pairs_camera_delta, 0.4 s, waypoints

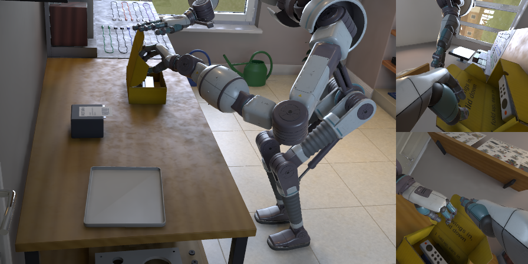R -161 -354 2031, -51 84 20, -72 -29 -64, 37, tips 72 128 92, 37 180 116, 6 190 125. L -221 -265 1951, -85 33 41, 17 91 -39, 23, tips 21 -36 153, 30 -79 154, 6 -80 154. Base. Camera 1633, 9 -87 -48

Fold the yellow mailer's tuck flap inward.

R: position x=+14 y=+19 z=+12 rotation rx=-1.3 ry=-1.3 rz=+2.2 grip=-3 thumb thumb_x=+0 thumb_y=+0 thumb_z=+0 index index_x=+0 index_y=-6 index_z=+7 middle middle_x=+0 middle_y=+0 middle_z=+0 | L: position x=-1 y=+0 z=-1 rotation rx=+0.0 ry=-0.2 rz=+0.0 grip=+1 thumb thumb_x=+0 thumb_y=+0 thumb_z=+0 index index_x=+0 index_y=+0 index_z=+0 middle middle_x=-1 middle_y=-1 middle_z=+0 | base forward=+0 left=+0 turn_left=+0.0
